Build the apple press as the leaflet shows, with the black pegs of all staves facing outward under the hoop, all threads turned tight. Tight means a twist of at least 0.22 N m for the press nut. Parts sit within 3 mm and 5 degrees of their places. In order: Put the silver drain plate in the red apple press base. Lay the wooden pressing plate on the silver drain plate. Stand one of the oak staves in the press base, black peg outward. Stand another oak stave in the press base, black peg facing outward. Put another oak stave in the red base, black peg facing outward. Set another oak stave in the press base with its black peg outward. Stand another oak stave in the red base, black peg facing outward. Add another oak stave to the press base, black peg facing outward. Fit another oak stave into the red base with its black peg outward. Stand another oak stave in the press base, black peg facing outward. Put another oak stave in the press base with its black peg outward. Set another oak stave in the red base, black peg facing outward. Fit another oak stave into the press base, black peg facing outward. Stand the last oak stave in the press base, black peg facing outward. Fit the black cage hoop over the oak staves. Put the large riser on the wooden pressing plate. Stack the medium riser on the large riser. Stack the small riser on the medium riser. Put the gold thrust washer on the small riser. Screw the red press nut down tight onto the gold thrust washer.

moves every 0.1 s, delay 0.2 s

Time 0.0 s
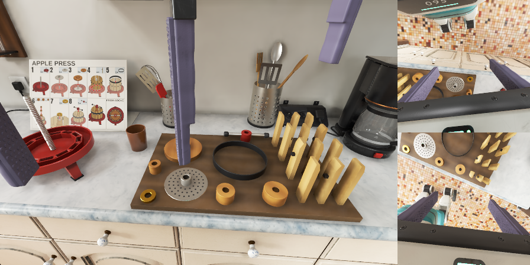C532 R555515316500600500598500519128e592481260 L475532283500600500402500481128e412480246 E489532

hold
R499503497
R496508493e510506501
R492515485e515509499
R488523478
R487525475
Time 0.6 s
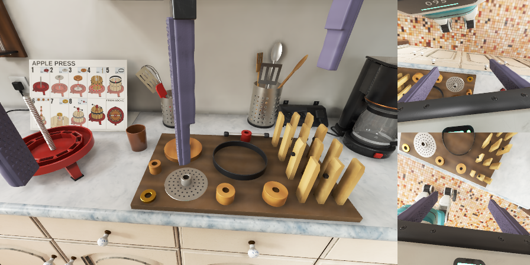C532 R554517314500600500598500519128e594482260 L475532283500600500402500481128e412480246 E489532

R488523477
R491518483
R494511490
R497506495
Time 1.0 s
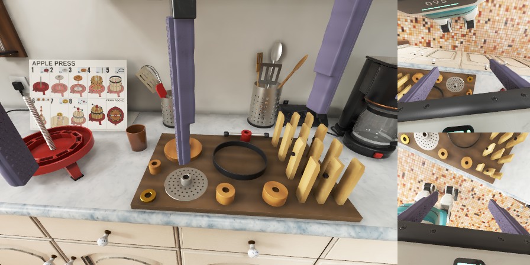C532 R549528304501600500598499519128e600484256 L475532283500600500402500481128e411480246 E489532

R499502498
hold
hold
hold
R500497500 L500497500
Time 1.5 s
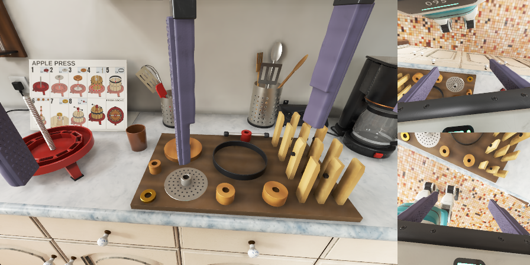C532 R548530302500600500598500519128e602485255 L475532283500600500402500481128e411480246 E489532

R500491500e500491500 L500490500e500491500
R500482500e500482500 L500482500e500482500
R500477500e499478500 L500477500e500478500
R500476500e499479500 L500477500e501479500
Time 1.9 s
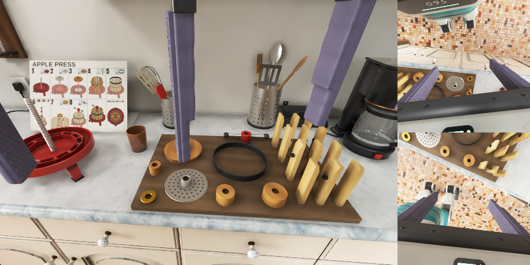C532 R548529302500600500598500519128e602486255 L475532283500600500402500481128e412481246 E489532

R500478500e499479500 L500478500e501480500
R500481500e500480500 L500481500e500480500
R500487500e502482501 L500487500e498481500
hold
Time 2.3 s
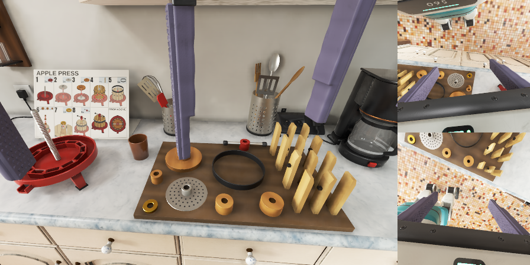C532 R548528302500600500598500519128e601486255 L475531283500600500402500481128e412481246 E489532

hold
L500500500
hold
hold
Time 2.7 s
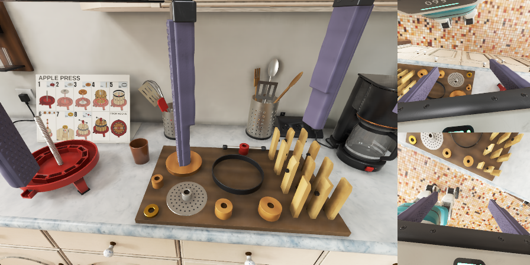C532 R548530302500600500598500519128e602485255 L475533283500600500402500481128e411480246 E489532

B500500501
B500500506
B500500515
B499500526
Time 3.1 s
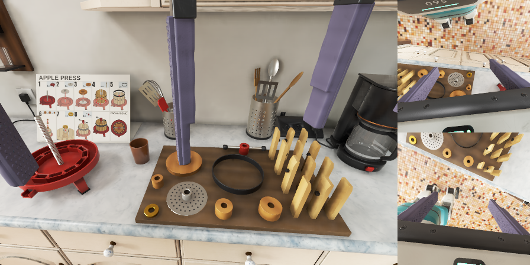C532 R548530302500600500598500519128e602485255 L475532283500600500402500481128e412480246 E489532

L499500500 B499500535
R499499500 B499500544
L499500500 B498500552
R499500501 B498500559
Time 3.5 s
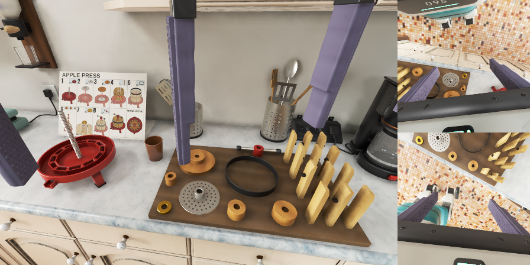C532 R548530302500600500598500519128e603485254 L475532283500600500402500481128e412480247 E489532

R499500500 B498500565
B498500571
B498500575
B498500578
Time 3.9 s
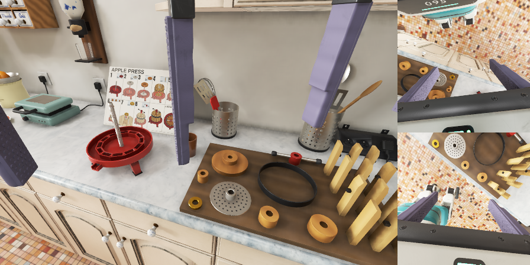C532 R547530302500600500598500519128e603485253 L475532283500600500402500481128e412480248 E489532

B498500579
B498499580
B497499579
R500500500 B497500577
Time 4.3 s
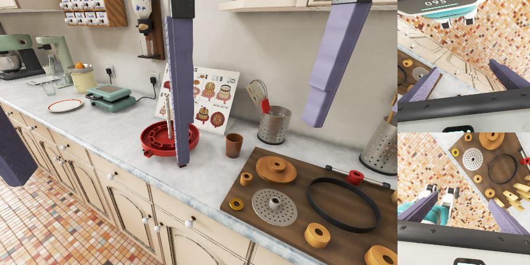C532 R547530302500600500598500519128e602485255 L475532283500600500402500481128e411480246 E489532

B498500574
B499500570
B498500565
B498500558
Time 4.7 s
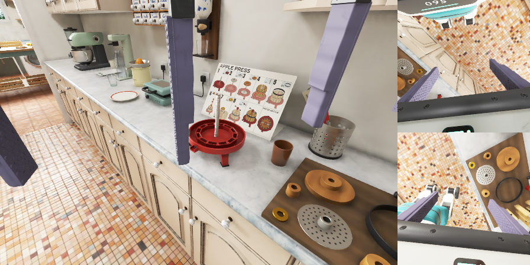C532 R547530302500600500598500519128e602485256 L475532283500600500402500481128e411480246 E489532

B498500550
B499500542
R501500500 B499500534
B500500525
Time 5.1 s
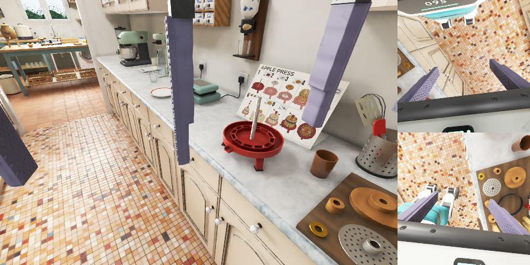C532 R547530302501600500598500519128e602485254 L475532283500600500402500481128e412480247 E489532

B500500515
R501500500 L501500500
B506500500
B518500499
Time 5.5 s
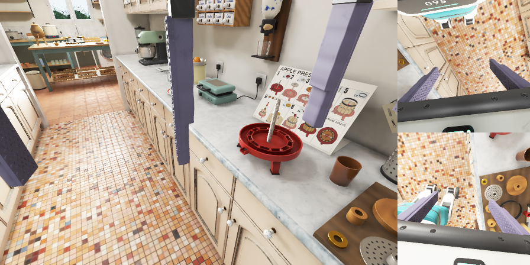C532 R548530302501600500598500519128e602485255 L475532283500600500402500481128e411480246 E489532

R500501502 B530500498
B540500498
B549500498
B556500497
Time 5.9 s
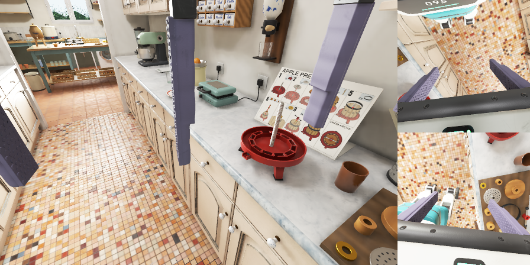C532 R548530302500600500598500519128e602485253 L475532283500600500402500481128e412480244 E489532

B561500497
B565500497
B566499497
B564499496
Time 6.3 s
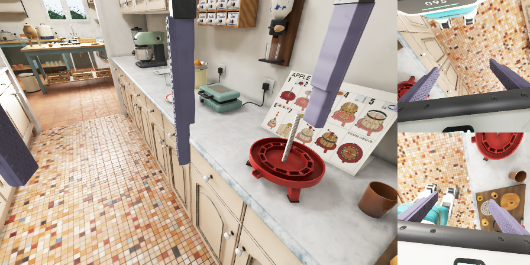C532 R548530302500600500598500519128e602485255 L475532283500600500402500481128e411480246 E489532

B560500497
B554500497
B547500498
B538500498
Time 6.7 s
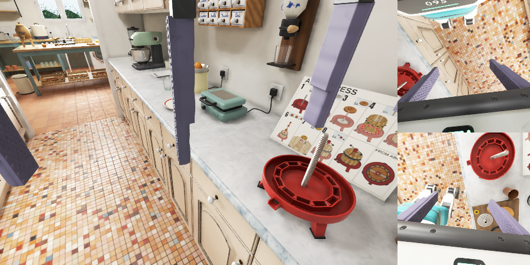C532 R548530302500600500598500519128e602485252 L475532283500600500402500481128e412480243 E489532

B527500498
B516500499
B506500499
B500500495
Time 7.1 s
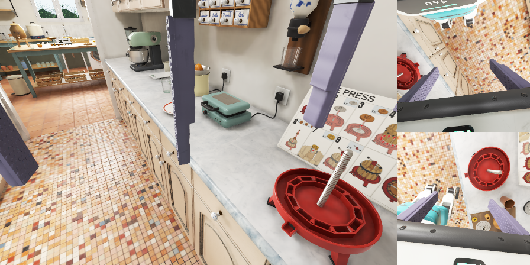C532 R548530302500600499598500519128e602485254 L475532283500600500402500481128e412480244 E489532

B499500488
B500500480
B500500472
L501500501 B500500464
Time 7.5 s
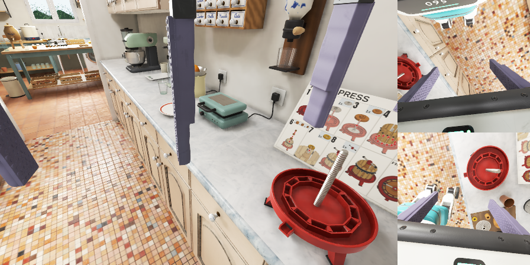C532 R548530302500600500598500519128e601485256 L475532283500600500402500481128e411480246 E489532

R501500499 B500500458
R501500499 B501500451
B501500445
B500500439
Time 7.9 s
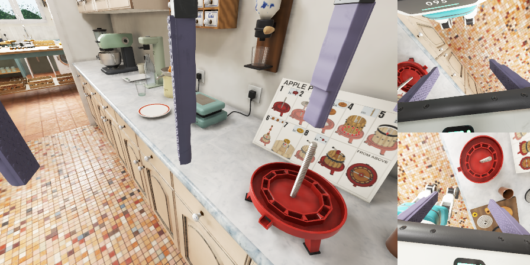C532 R548530302500600500598500519128e601485257 L475532283500600500402500481128e411480244 E489532

B500500434
B500500430
B500500426
R500500500 B500500423
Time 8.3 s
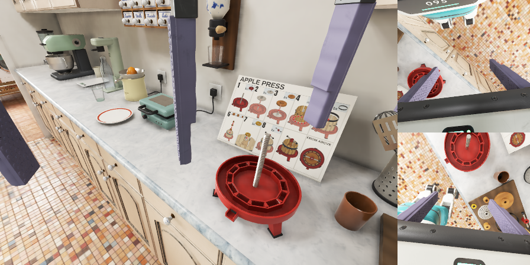C532 R548530302500600500598500519128e601485258 L475532283500600500402500481128e411480244 E489532

B500500421
B500500419
B500500417
B500500417
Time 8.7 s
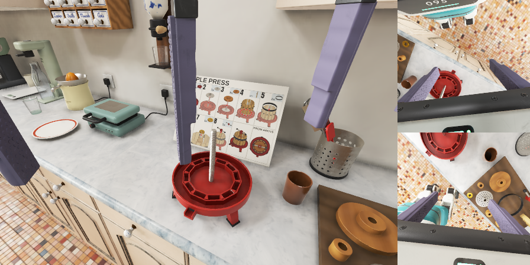C532 R548530302500600500598500519128e601485258 L475532283500600500402500481128e411480243 E489532

B500500418
B500500419
L500500500 B500500421
B500500424
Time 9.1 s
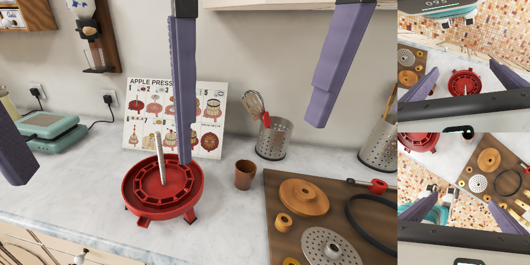C532 R548530302500600500598500519128e601485258 L475532283500600500402500481128e411480243 E489532

B500500427
B500500431
B500500436
B500500442
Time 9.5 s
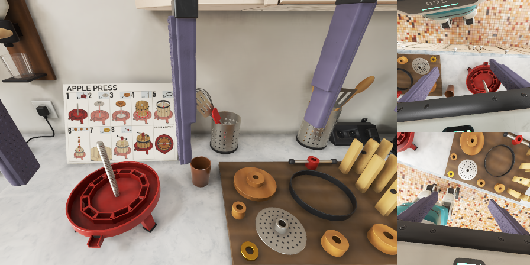C532 R548530302500600500598500519128e601485258 L475532283500600500402500481128e411480244 E489532

B500500447
B500500453
B500500460
B500500467
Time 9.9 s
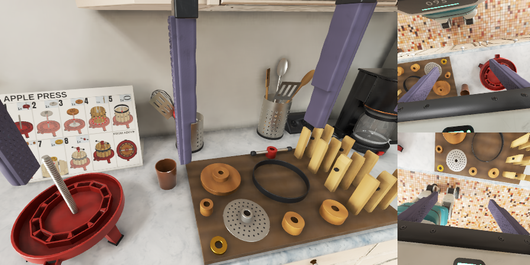C532 R548530302500600500598500519128e601485257 L475532283500600500402500481128e411480244 E489532

L499500500 B500500474
B500500482
R499500501 B500500490
hold
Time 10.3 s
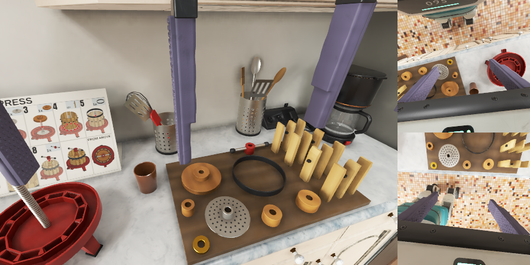C532 R548530302500600500598500519128e602485255 L475532283500600500402500481128e412480246 E489532

hold
hold
hold
hold
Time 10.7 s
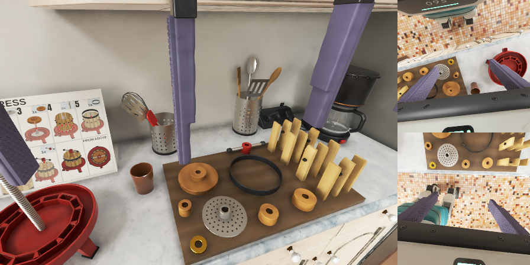C532 R548530302500600500598500519128e602485255 L475532283500600500402500481128e412480246 E489532

E510513
E528535
E544555
E545557
E531540
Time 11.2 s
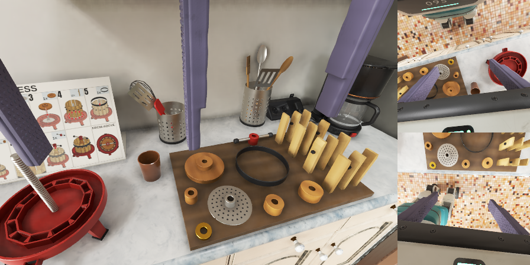C536 R552528299500600500599500513128e603483249 L479530285500600500401500487128e413478252 E493536

hold
hold
hold
hold
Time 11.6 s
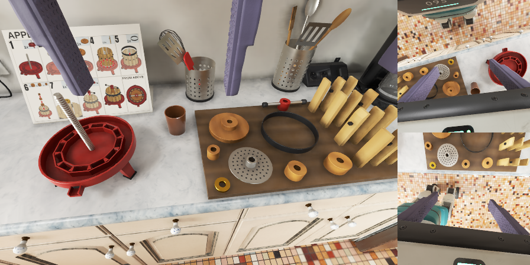C546 R561524292500600500600500499128e605480236 L486527288500600500400500501128e417474264 E500546

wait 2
L503506505502502500500
L506513511504504500500
L512525520507508500500
L518535528510511499500e507506512
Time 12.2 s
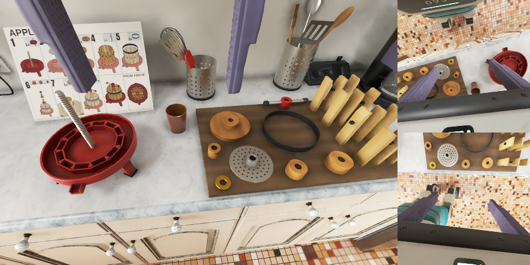C546 R561524292500600500600500499128e605480236 L487528289500600501400500502128e417474265 E501546

L523542533513514498500e508508514
L526545536514515497500e509510516
L528547535515516496500e510511518
L530548532515516495500e511512518
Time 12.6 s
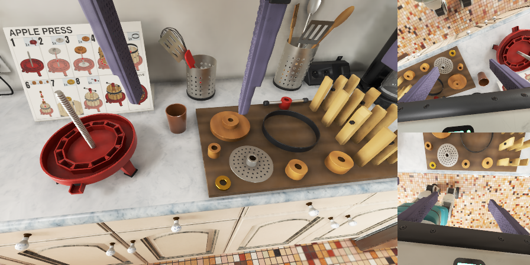C546 R561524292500600500600500499128e605480236 L494542300502599515402500518128e420477270 E501546

L533549528514516494500e514513518
L536549525514515493460e518513517
L538548522514515492460e521514517
L539548518513516492460e525516517
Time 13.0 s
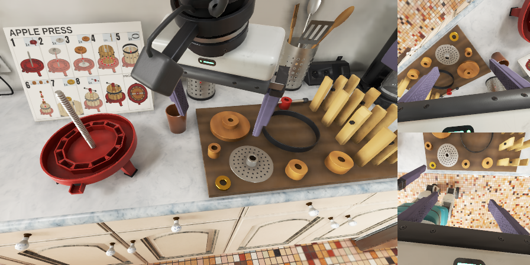C546 R561524292500600500600500499128e605480236 L507563314514593533409500540128e426483278 E501546

L537545514512515492500
L535541512510513491500
L529534509508511492460
L522527507506509494463
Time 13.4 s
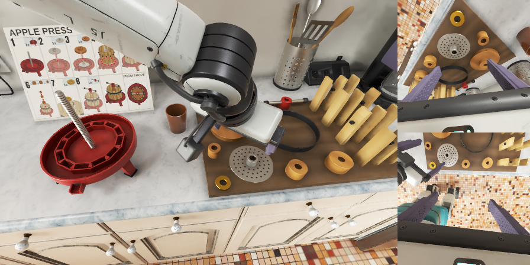C546 R561524292500600500600500499128e605480236 L524584322533583545420499560107e437490285 E501546

L515517505504506496500
L509510503503503497500
L504504502
hold
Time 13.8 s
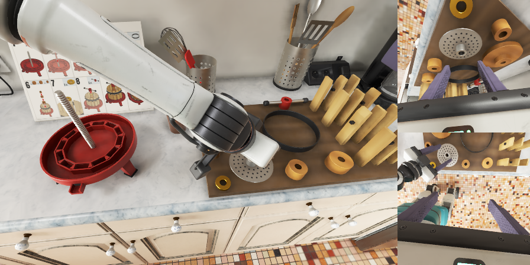C546 R561524292500600500600500499128e605480236 L533595325545576546429500570069e442500293 E501546

hold
L500500500
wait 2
L500507501
L500515502
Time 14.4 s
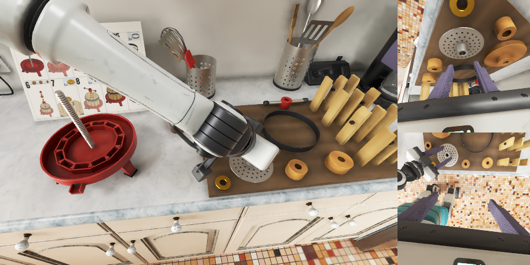C546 R561524292500600500600500499128e605480236 L535597325548574547430500571051e442503294 E501546

L500522502
L500525501
L500520500
L500513500
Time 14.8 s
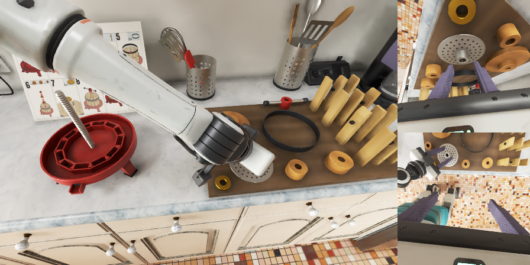C546 R561524292500600500600500499128e605480236 L535604326547574547430500571051e443507296 E501546

L500506500
hold
hold
L500500500500501500460
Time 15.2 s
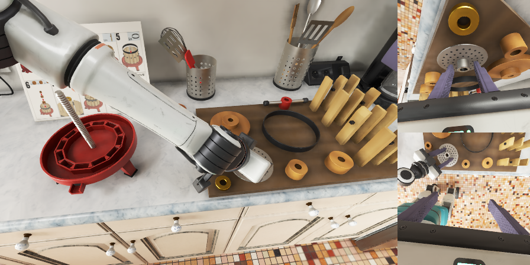C546 R561524292500600500600500499128e605480236 L535609326548574547430500571051e443513298 E501546

L500500500500501500460
L500500500500500500460
hold
L500500500500500500460
L500500500500500500471
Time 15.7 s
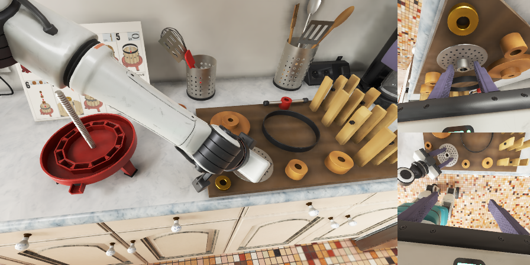C546 R561524292500600500600500499128e605480236 L535609326548574547430500572050e443513298 E501546

R500501500500501501460 L500498500
R498505501497509505460 L500491500
R496510503494518510460 L499480500
R495514505490528516500 L493463501500497500500e494467486
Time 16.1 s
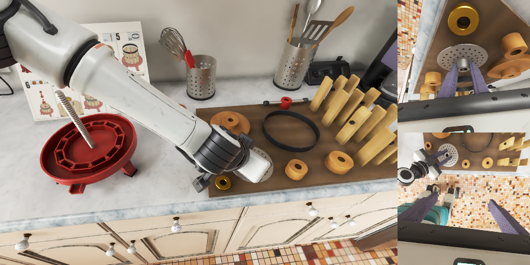C546 R561524292500600500600500499128e605480236 L535609326548574547430500571029e443513298 E501546

R493517508487535520500 L485449502500492500500e489456479
R492516510485538520460 L470446504500485500500e481456475
R492514513483539519460 L455450505500479500500e475461474
R492513515482539519465 L444455506500474500500e473466473
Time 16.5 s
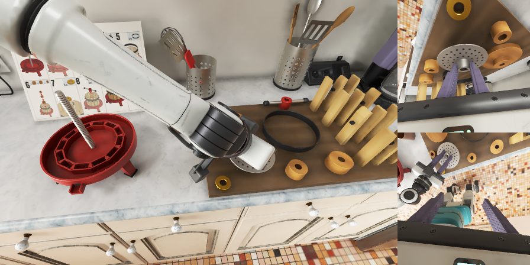C546 R559530294476597490589518459088e610484237 L532595326545574549426500568029e440500293 E501546

R493512516482538518500 L438460506500471500500e474471472
R493512518481538517500 L436463505500470500500e475475472
R493512520479538517500 L435463505501470500500e477478472
R494513520478538518500 L434463505501469500500e478482472
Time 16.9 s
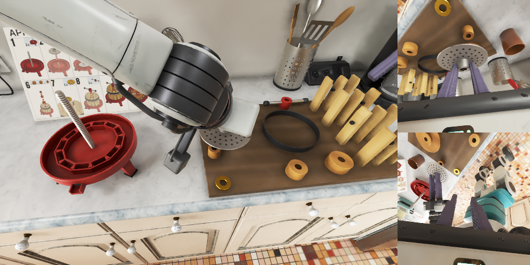C546 R556536301444582490544520413034e617492237 L509575329525575562407500537029e429485281 E501546

R495513521478537518500 L434464505500469501500e479486473
R496512521478536517500 L432468503500469501500e480490477
R498512522478536517500 L430473503500469500500e475499488
R499512523477536519500 L427481502500468500500e474505494
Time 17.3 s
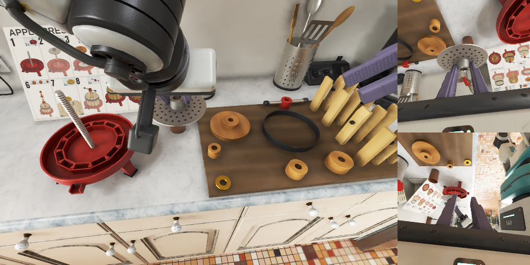C546 R553542310422562505487492401034e623500233 L481559331496574567400500493029e418477269 E501546

R501512524477536521500e505508483 L426488502500468501500e473512499
R504512523477535521500 L428493502501470501500e475513500
R505511523477534522500 L432498501501472501500e475514501
R506510522477532523500 L443500500500476501500e478516504
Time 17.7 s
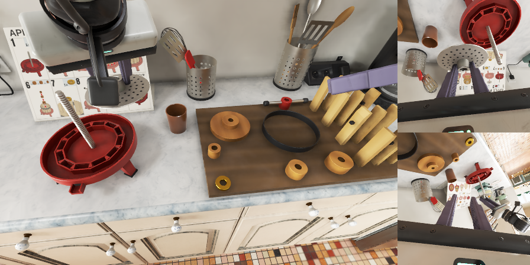C546 R553547320416545531448451430034e626505226 L451551331467575557414500449029e407479265 E501546

R508510521477531524500 L455501499500481501500e484513502
R509510520477531526500 L470501500501487501500e491506499
R509510517479528525500 L482500500501493501500e495502499
R506507509487517515500 L492499500500497500500
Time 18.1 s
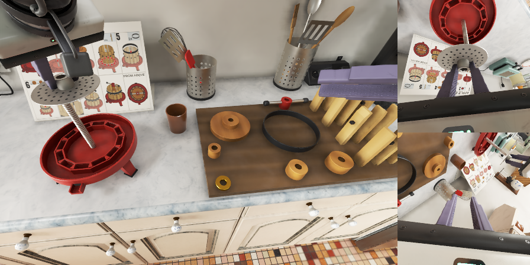C546 R555552329425532558450416482034e627507222 L427551332449575542436500423029e398485266 E501546

R502503503495506505500
hold
L500499499
L500500499
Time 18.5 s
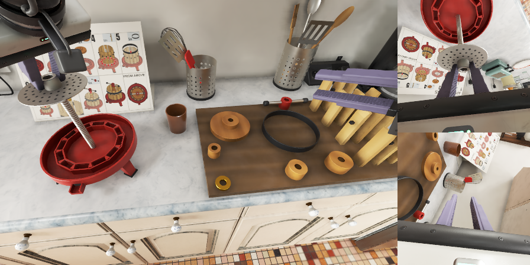C546 R558555334435529570471405512034e629511221 L422551332446575539442500419029e396486266 E501546

L500503500500500501500
L500507501
L501509501
L501508501
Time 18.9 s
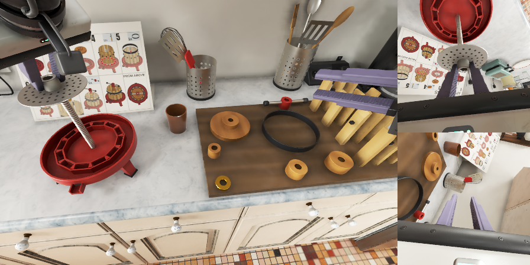C546 R558555334435529570471405512034e629510221 L421552332446574539442500419029e396486266 E501546

L500504500501500500500
hold
hold
R504504507490512512500 L500506500
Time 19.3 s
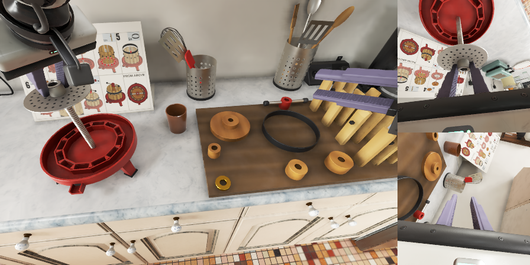C546 R558555334435529570471405512034e629510221 L422555332445574539442500419029e396487268 E501546

R509508513480523524500 L500515500
R511511515476527529500 L500528500
R513511515476528530500 L500539500
R513511513476527530500 L500546500e500523522
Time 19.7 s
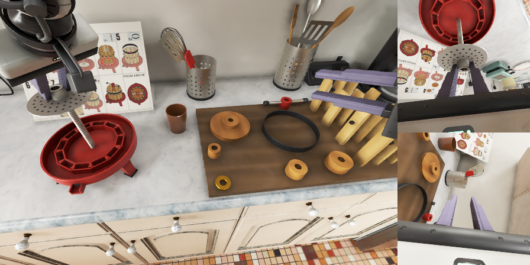C546 R559557337442529577491405529034e630513221 L422558332445574540442500419029e396488269 E501546

R513509511477525529500 L500546500
R510507508480521524500 L500539500
R507505506484517519500 L500530499e499520514
R506504505487515517500 L500526499e496523513
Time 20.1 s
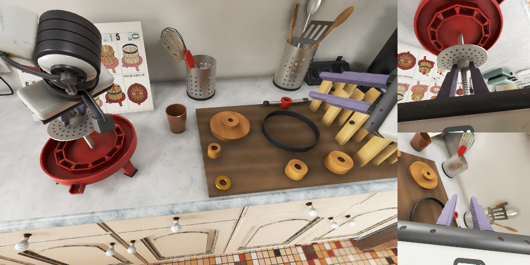C546 R565561342461536585548429552034e633524224 L422577332445574539442500419029e396496277 E501546

R505504503485517519500e498572521 L500526500e499520512
R502505500479520523500 L500526500e503516511
R496503497477520524500 L500524500e501518510
R493504494480516520500 L500518500e498517507
